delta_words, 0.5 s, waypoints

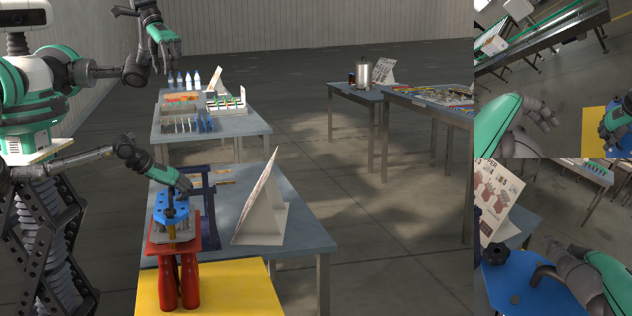R -227 493 1312, -4 96 26, 98 -1 20, 0, tips 64 96 80, 23 81 105, 5 85 111, -13 78 107, -31 69 91. L -220 133 1405, 1 100 0, -64 1 77, 46, tips 15 -16 124, 24 -77 125, 6 -78 125, -10 -40 66, -22 -40 59. Base. Camera 799, -2 28 96, 100 5 0

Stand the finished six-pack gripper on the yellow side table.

R right 10 up 50 tipleft 3i500500500m499503502r500503500l500500500 L right 4 down 2 near 1 tipaway 0 close 1t501500500i499500500m500499499r500500499l500500500 B500500500
